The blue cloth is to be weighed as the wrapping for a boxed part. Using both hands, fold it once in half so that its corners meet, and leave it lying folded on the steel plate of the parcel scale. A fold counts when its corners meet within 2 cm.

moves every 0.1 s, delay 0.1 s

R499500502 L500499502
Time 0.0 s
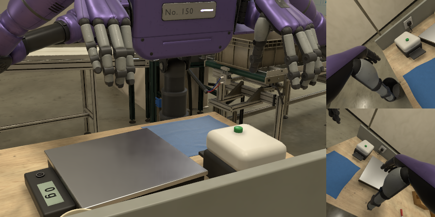C520 R465566513500600500543500410168t526482716i537682718m507683719r478684713l451681680e353565562 L584574529500600500457500590168t526518716i537318718m507317719r478316713l451319680e654563620

R499499501 L499499501
R499499501
Re507503495 Le501502502
Re505501497 Le501500503
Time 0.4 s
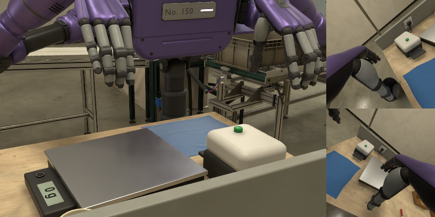C520 R465567513500600500543500410168t526482716i537682718m507683719r478684713l451681680e353564562 L584574529500600500457500590168t526518716i537318718m507317719r478316713l451319680e654562620

Re505500498 L499499502e502500504
R499500502e504499499 L499500502e502500504
Re503498500 Le502499505
Re503497500 Le502499505
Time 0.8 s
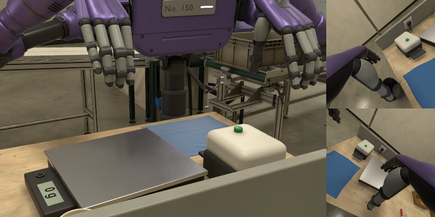C520 R465567513499600500543501410168t526482716i537682718m507683719r478684713l451681680e351561565 L584574529500600500457500590168t526518716i537318718m507317719r478316713l451319680e654561622

Re503496501 Le502498505
Re502495502 Le502497506
Re501493503 L500499501e502496507
Re501492503 Le502495507
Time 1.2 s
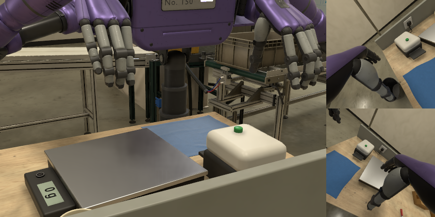C520 R465567513499600500543501410168t526482716i537682718m507683719r478684713l451681680e349557568 L584574529500600500457500590168t526518716i537318718m507317719r478316713l451319680e655559623

Re501492503 Le502495507
Re501491503 Le502495507
Re501490503 Le502493507
Re501490503 Le502493507
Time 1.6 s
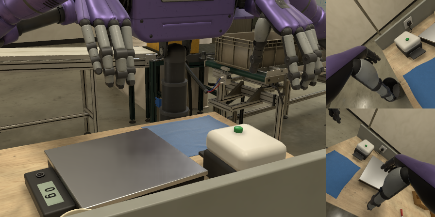C520 R465567513499600501543501410168t526482716i537682718m507683719r478684713l451681680e344547574 L584574529500600500457500590168t526518716i537318718m507317719r478316713l451319680e656554627

Re502491502 Le502493507
Re503492501 Le501493507
Re503492501 Le501493507
R498499501e504492500 Le501493507
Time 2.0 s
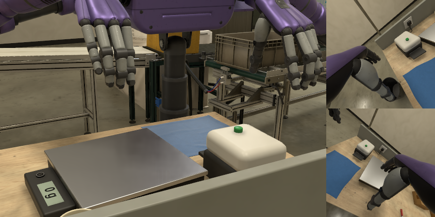C520 R465567513499600501543501410168t526481716i537682718m507683719r478684713l451681680e340538578 L584574529500600500457500590168t526518716i537318718m507317719r478316713l451319680e656550630

Re504493500 Le501493507
Re505494499 Le501492507
Re505494499 Le500492506
Re506495498 Le500492506
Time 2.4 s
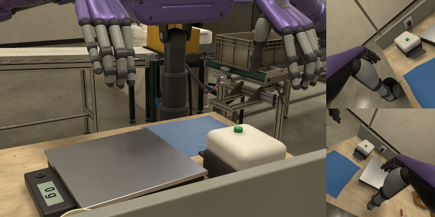C520 R465567513499600501543501410168t526481716i537682718m507683719r478684713l451681680e338529582 L584574529500600500457500590168t526518716i537318718m507317719r478316713l451319680e657546632

Re506496498 Le500492506
Re507497498 Le500492506
Re507498497 Le500491506
Re508499497 Le500491506
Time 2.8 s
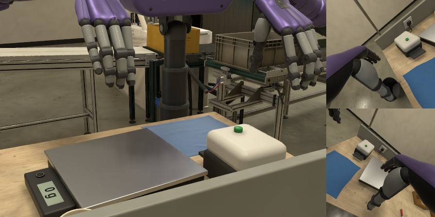C520 R465567513499600501544501410168t526481716i537682718m507683719r478684713l451681680e336521584 L584574529500600500457500590168t526518716i537318718m507317719r478316713l451319680e657541635

Re508499497 Le499491506
Re508499497 Le499490506
Re509501496 Le499491505
Re509505495 Le499493504
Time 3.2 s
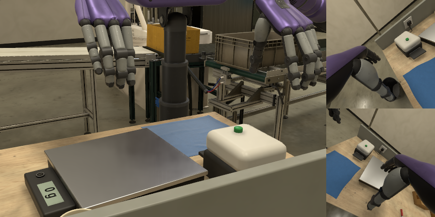C520 R465567513499600501543501410168t526481716i537682718m507683719r478684713l451681680e334513587 L584574529500600500457500590168t526518716i537318718m507317719r478316713l451319680e657537638

Re510508494 L499499502e499494503
R498498501e510510494 Le499495502
R498497501e511512494 Le498496501
Re511514493
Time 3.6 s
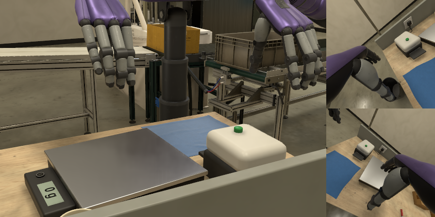C520 R465566513499600500543501410168t526481716i537682718m507683719r478684713l451681680e334508588 L584574529500600500457500590168t526518716i537318718m507317719r478316713l451319680e658534639

hold
Re511517492 Le498498500
hold
hold
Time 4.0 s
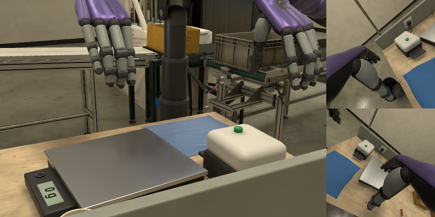C520 R465566513499600500543501410168t526481716i537682718m507683719r478684713l451681680e334507588 L584574529500600500457500590168t526518716i537318718m507317719r478316713l451319680e658534639

hold
L499498501
hold
Rt500501501i500499501m500498500r500498500l500499501 Lt500499500i500501500m500502500r500502500l500501501
R500501505499500499500t500510501i500490501m500490500r500490500l500493504 L494501507499500500500t500491501i500510501m500510500r500510500l500507504
R503504509498499498500t500515502i500488501m500488500r500488500l500492504 L487504515498501499500t500488501i500514501m500512500r500512500l500508504
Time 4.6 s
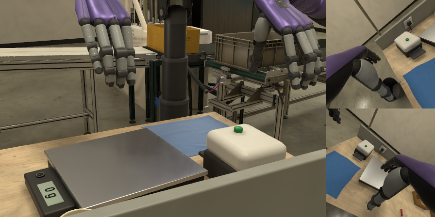C520 R465566513500600500543500410168t526481716i537682719m507682719r478683713l451680681e333507588 L584574530500600500457500590168t526517716i537319719m507318719r478317713l451320681e657534640

R509508511496498498500t500514502i500488500m500488500r500488500 L478508524496501498500t500485501i500514500m500512500r500512500
R515512511495497497500i500490500m500488500r500488500l501493503 L471511531494501498500t500487500i500512500m500512500r500512500l501507503
R519516511494497496500i500488500m500488500r500488500l500497502 L466516537494502497500t500487500i500512500m500512500r500512500l500503502e493517506
R520518512493496495500i500488500m500488500r500488500l500498501 L463518539494503497500t500487500i500513500m500512500r500512500l500502501e492516505
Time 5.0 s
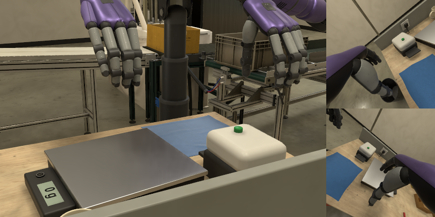C520 R471571516503600494547493412140t526499721i537665720m507666719r478666713l451670685e334511590 L574578540502600491458509590137t527499718i537337719m507335719r478334713l451330685e656541643

R521520513493495494500t500502498i500489500m500488500r500488500l500494503 L462518540495503497500t500487500i500512500m500512500r500512500l500506503e488518505
R520522515493495494500t500508499i500489500m500488500r500488500l500495502 L461519541495503496500t500488500i500512500m500512500r500512500l501505502e486519505
R518525518492495493500t500510500i500488500m500488500r500488500l501495502 L461520541494504496500t500490500i500505500m500512500r500512500l501505502e485518505
R516527523491495492500t500510500i500490500m500495500r500495500l501490503 L462522541493504496500t500497500i500505500m500505500r500505500l501510503e485519505
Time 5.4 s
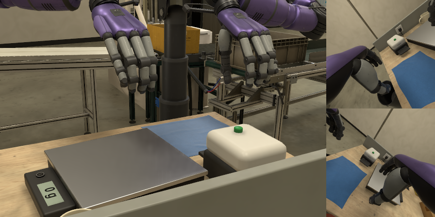C520 R482580521512598484552480417120t527503718i537650720m507650719r478650713l452663689e333520595 L558586556507597478462523590106t527484718i537353719m507350719r478349713l452337688e649550646

R511527525491495492500t500511500i500495500m500495500r500495500l500486502e498521518 L465522538493504496500t500498500i500504500m500505500r500505500l499514502e486517505
R507527526491494493500t500510500i500498500m500496500r500497500l499488501e496509513 L468521534493504496500t500502500i500501500m500501500r500503500l499512501e487515505
R505527526492494494500t500510500e497503509 L473520529493504497500t500490500i500504500m500503500e489512505
R501527526493495494500t500502500i500497500m500498500e497501506 L479519523494504497500t500497500i500502500m500501500l500498499e493511507
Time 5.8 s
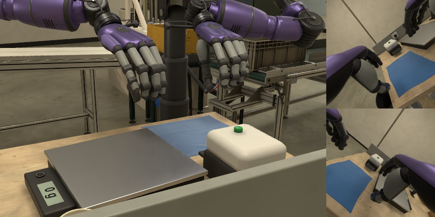C520 R488591531524592470555462426101t526516718i537642720m507643719r478644713l452646692e329521603 L544594571512592462469540586100t527481718i537356719m507356719r478356713l452354692e641558647

R497524526494495495500t500512499i500492499m500495499e497500506 L484518518495503497500t500486499i500508499m500504499l500500499e496516513
R494523527495495496500t500501500i500499500m500499500e498501506 L486517516495503497500t500503500i500499500m500501500e497522519
R491522527496496496500t500502500i500503500m500501500e498499503 L489515514494503498500i500498500l500501500e500521522
R488520527496496497500e498497502 L492514510494503498500e504518521
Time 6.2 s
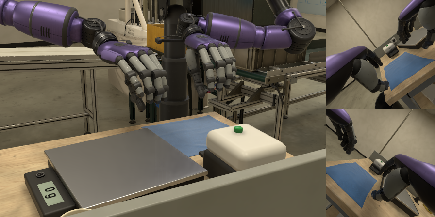C520 R489599540534586462556449435088t527524717i537637719m507639719r478643713l452646691e326519608 L538601577514586452474550583085t527471717i537362719m507358719r478357713l452354691e637564651

R487518527496496498500e497500507 L494513508495503498500e506515520
R487517525498498499500e497506511 L496512506496502499500e506513519
R488514521500499500500e499507510 L498511504497501500500e507510516
R491509511e501506503 L499507502e508504510
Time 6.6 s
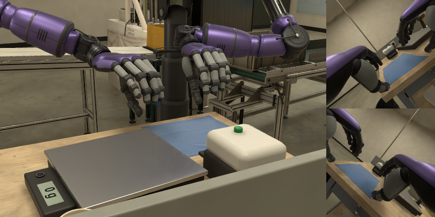C520 R485605552543580457556439444094t526522718i537642719m507642719r478643713l452646691e323517613 L536606580516581444479558578095t527478718i537358719m507358719r478357713l452353691e636572660

R495505502e503505498 Le508500504
hold
hold
hold
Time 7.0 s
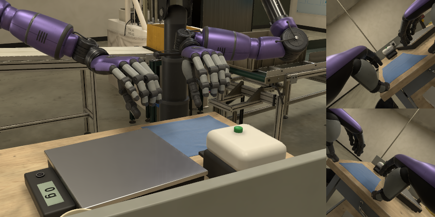C520 R484608554542580458557440443094t526522718i537642719m507642719r478643713l452646691e322516615 L536608580515581443479559578095t527478718i537358719m507358719r478357713l452353691e636574662

hold
R497500502 L499499502
R496500502
L499498502
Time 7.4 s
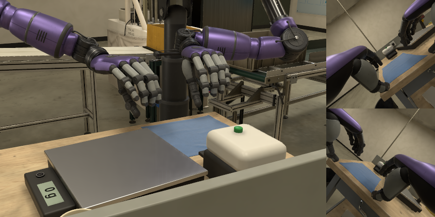C520 R483608555542581458557441443094t526522718i537642719m507642719r478643713l452646691e322515614 L535608580515581443479559578095t527478718i537358719m507358719r478357713l452353691e636574662

hold
L499499501
hold
R498502502 L499502502
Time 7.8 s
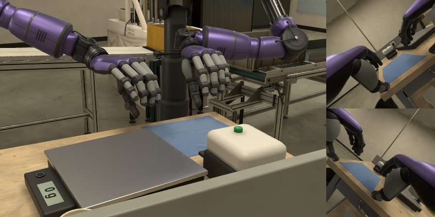C520 R483608555542581458557441443094t526522718i537642719m507642719r478643713l452646691e322515614 L535608580515581443479559578095t527478718i537358719m507358719r478357713l452353691e636574662

R498511504 L498511504e502509514
R498521506500499500500 L496521505e499520528
R498527505 L497528505e497525537
R498529503 L498529503499499500500e497526542
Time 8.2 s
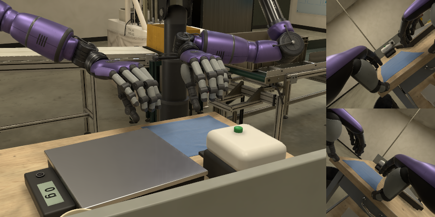C520 R483616556542581458558441444094t526522718i537642719m507642719r478643713l452646691e323522619 L534616581516582444479558579095t527478718i537358719m507358719r478357713l452353691e633582673

R499530501 L501531501e498520536
R499529500 L501530501
R499524499 L501525500
R499517500 L501518500
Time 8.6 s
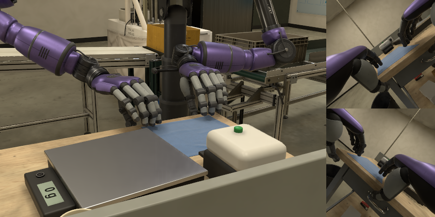C520 R483629556543580458557440444094t526522718i537642719m507642719r478643713l452646691e326533625 L534628581517581444478558578095t527478718i537358719m507358719r478357713l452353691e631589684

R498508500 L501508501
R498502501
hold
hold
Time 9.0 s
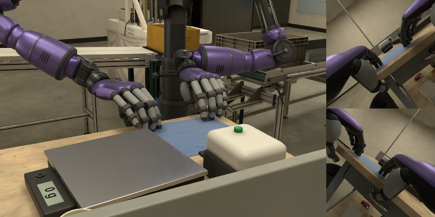C520 R483631556542581459557441443094t526522718i537642719m507642719r478643713l452646691e326535626 L535630581516581443478559578095t527478718i537358719m507358719r478357713l452353691e631589685

hold
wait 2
R500500501
hold
hold
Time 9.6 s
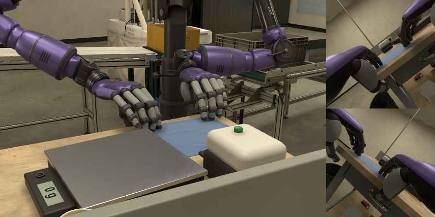C520 R484631556542581459557441443094t526522718i537642719m507642719r478643713l452646691e326535626 L535631581516581444478559578095t527478718i537358719m507358719r478357713l452353691e632589685

Rm500499500
L499501501
R498501501 L499502501
R498502501 L499503501
R499502501 L500504501m500501500
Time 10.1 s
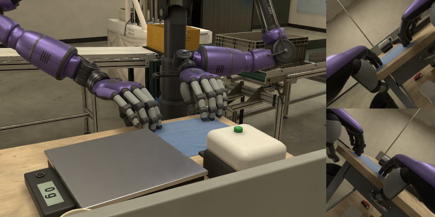C520 R484631555542581458557441443094t526522718i537642719m507643719r478643713l452646691e326535626 L535631581516581443478559578095t527478718i537358719m507357719r478357713l452353691e631589685

R499502501 L500504501
R499503501 Lm500503500
hold
hold
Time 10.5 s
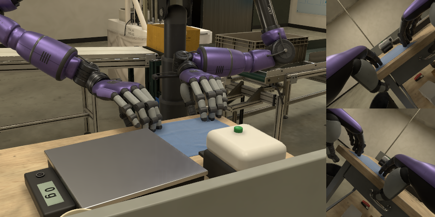C520 R484631555542580458557440444094t526522718i537642719m507643719r478643713l452646691e326535627 L535631581516580443478560577096t527478718i537357719m507356719r478357713l452353691e631589685

R495502507m500498501 L497503507i500501500m500504500
R492502514 L493503514
R491502518m500496500 L491503519i501503501m500506500
R491502518 L491503520m500507500e499502503
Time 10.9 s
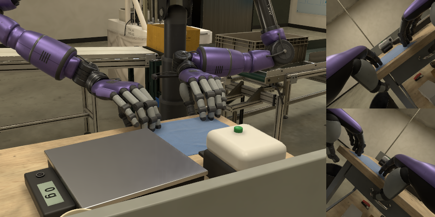C520 R482631558543580458557440444095t526522718i537643719m507644720r478643713l452646691e325534628 L533631583516580443478560577097t527478718i537356719m507355719r478357713l452353691e630590686

R491503517m500496499 L491503518e499501501
R491502516m500496499 L492503517i500504500m500507499
R493500513 L493501514m500507499e498504508
R495498509m500495500 L494499510m500508499e499504510
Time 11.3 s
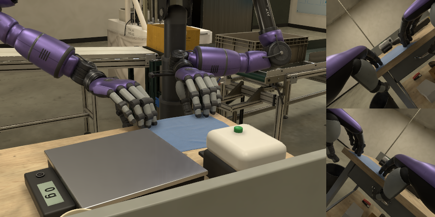C520 R479631566543580458557440444094t526522718i537642719m507643719r478643713l452646691e323530630 L530631591516580442478560577096t527479718i537357720m507356720r478357713l452353691e627593690

R497494504 L497495505i499503499e500503509
R500491500 L499491500e502502507
R505490496m500502500 L501490494i500499500m500501500
R510492493m500503500 L504491488i500497500m500496500
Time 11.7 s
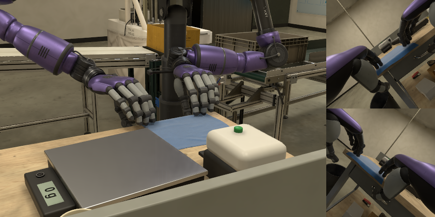C520 R478629567542581458557441443092t526522718i537642719m507638719r478643713l452646691e323528628 L529629592516581444478558578090t527479718i537361719m507363719r478357713l452353691e626594694

R514496488m500503500 L506497482m500495500
R516501486m500502500 L507501478
R516502487 L506502479m500498500e509493487
R514502489 L505502482e508492487
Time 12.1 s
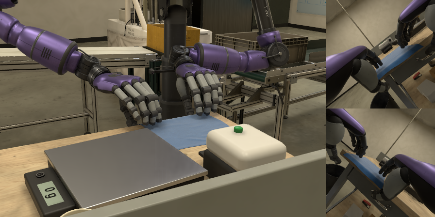C520 R484628562541581459558442443094t526522718i537642719m507642719r478643713l452646691e325533628 L531628585516581444478558578094t527479718i537358719m507359719r478357713l452353691e627593691

R512501491 L504501485e507494490
R509499493 L503500488e506495492
R505496496 L502496492e506495493
R503492497 L502492495e506495493
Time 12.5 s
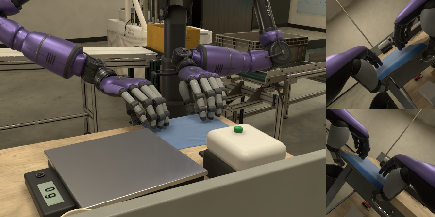C520 R491628557542581459558441443094t526522718i537642719m507642719r478643713l452646691e329540627 L534629577516581444478558578094t527479718i537358719m507358719r478357713l452353691e629591687

R501490498 L501489498e506496493
R501487498 L501487498t499497500
R501486498t499507500 L501486497499500500500t499494500
R500486498t498509500 L501486497t499492500
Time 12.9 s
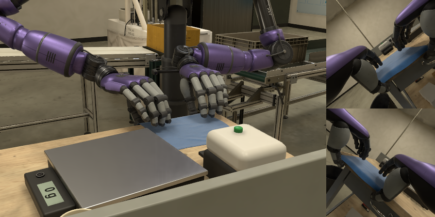C520 R492624556542581459557441443101t528515718i537642719m507642719r478643713l452646691e328538625 L534624576516581444478558578100t527484718i537358719m507358719r478357713l452353691e629591686

R500486498t498511499 L502486498t499490500
R500486498t498512499 L502485498t499488499
R500487497t498513499e503497487 L501486498t499487499e505494491
R500486497t497514499 L501486497t499486499e505493490
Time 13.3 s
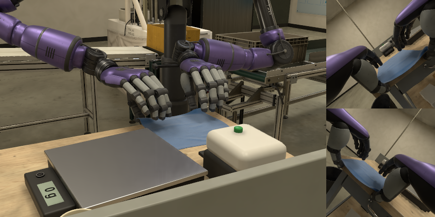C520 R492619556542581460557442442100t528516718i537642719m507642719r478643713l452646691e327534621 L534619576515582444478558579100t527485718i537358719m507358719r478357713l452353691e630590685

R500486497t497515499 L502486497t499485499e504495491
R500488497t497516499 L502487497t499484499
R500492497t497515499 Lt499483499
Rt497513500 L501498498t499487500
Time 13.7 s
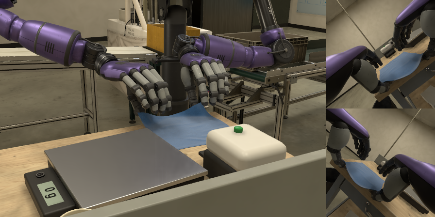C520 R492613556542582460557442442096t527520717i537642719m507642719r478643713l452646691e326530619 L534613575515582444478558579096t526480717i537358719m507358719r478357713l452353691e629589683

Rt496514500
Lt499487500
Rt498508500i500496500m500496500r500496500l500497500 Lt500492500i500504500m500504500r500504500l500504500
R499500499t499503500i500495500m500495500r500495500l500496500 L501500500t500497500i500505500m500505500r500505500l500505500
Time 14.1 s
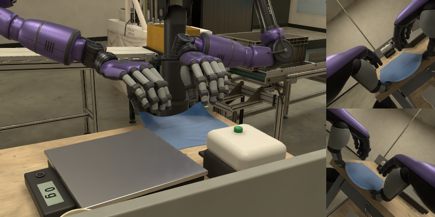C520 R492613556542582460557442442096t527520718i537642719m507642719r478643713l452646691e326530619 L534613575515582444478558579095t526479718i537358719m507358719r478357713l452353691e629589683

R498501501t499502500i500495500m500495500r500495500l500496500 L500501502t500498500i500505500r500505500l500505500
R496501502t499501500i500495500m500495500r500495500l500496500 L499502504t500499500i500505500m500505500r500505500l500505500
R496502503i500495500m500495500r500495500l500496500 L499502505i500505500m500505500r500505500l500505500
R496503504i500495500m500495500r500495500l500496500 L499502505i500505500r500505500l500505500
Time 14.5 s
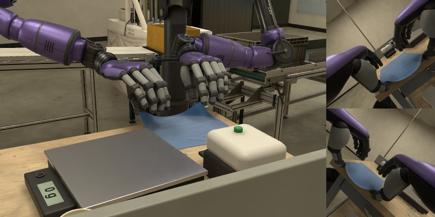C520 R491613556542581459557441443089t527521718i536636719m507635719r478637713l452641691e326530620 L534614576516581444478558578087t526478718i537365719m507365719r478363713l452360691e629590684

R496503504i500495500m500495500r500495500l500496500 L498502504i500505500m500504500r500505500l500505500
R497502503i500495500m500495500r500495500l500496500 L498502504i500505500m500504500r500505500l500505500
R497502503i500495500m500495500r500495500l500496500 L498501504i500505500m500504500r500505500l500505500
R497502503i500495500m500495500r500495500l500496500 L499501503i500505500m500504500r500505500l500505500
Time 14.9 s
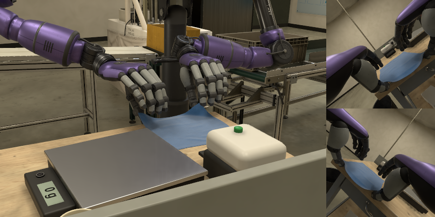C520 R490615557542581459557441443082t526521718i536629719m507629719r478630713l452636691e326530621 L534615578516581443478559578081t526478718i537371719m507370719r478369713l452367691e629590685

R496501503i500495500m500495500r500495500l500496500 L499501503i500505500m500504500r500505500l500505500
R496501503i500495500m500495500r500495500l500495500 L499502504i500505500m500504500r500505500l500505500
R497502503i500495500m500495500r500495500l500495500 L499501504i500505500m500504500r500505500l500505500
R497503503i500495500m500495500r500495500l500495500 L499501504i500505500m500504500r500505500l500505500
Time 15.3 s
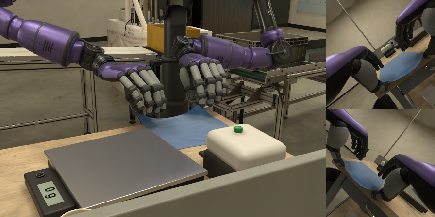C520 R489615558542581459557441443076t526521718i536624719m507624719r478625713l452631691e325529621 L533615578516581443478559578076t526478718i536377719m507374719r478375713l452372691e629591686

R497502503i500495500m500495500r500495500l500495500 L498501503i500505500m500504500r500505500l500505500
R496501503i500495500m500495500r500495500l500495500 L498501503i500505500m500504500r500505500l500505500
R496502503i500495500m500495500r500495500l500495500 L499501504i500505500m500504500r500505500l500505500
R497502503i500495500m500495500r500495500l500495500 L499501504i500505500m500504500r500505500l500505500e505496496
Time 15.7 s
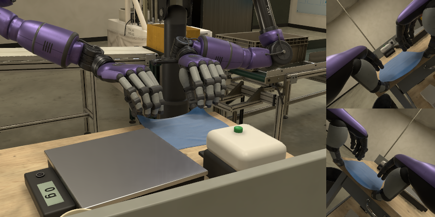C520 R488616559542581459557441443069t526521718i536617719m507616719r478618713l452624691e325529622 L533616580516581443478559578070t526478718i536384719m507380719r478382713l452379691e629591687

R497502504i500495500m500495500r500495500l500495500 L499502504i500505500m500504500r500505500l500505500
R497502504i500495500m500495500r500495500l500495500 L499502503i500505500m500504500r500505500l500505500
R497502503i500495500m500495500r500495500l500494500 L498502504i500505500m500504500r500505500l500505500
R497502503i500495500m500495500r500495500l500494500 L498501504i500505500m500504500r500505500l500505500
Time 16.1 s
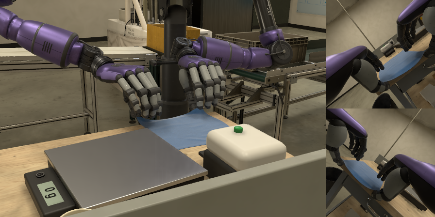C520 R488617560542581459557441443063t526521718i536610719m507610719r478611713l451617691e325529623 L533617581516581443478559578064t526478718i536390719m507385719r478388713l451386691e629591687

R496502503i500495500m500495500r500495500l500494500 L499501504i500505500m500504500r500505500l500505500
R496502503i500495500m500495500r500495500l501494500 L499501503i500505500m500504500r500505500l500505500
R497502503i500495500m500495500r500495500l501494500 L499501504i500505500m500504500r500505500l501505500
R497502503i500495500m500495500r500495500l500494500 L499502504i500505500m500504500r500505500l501505500
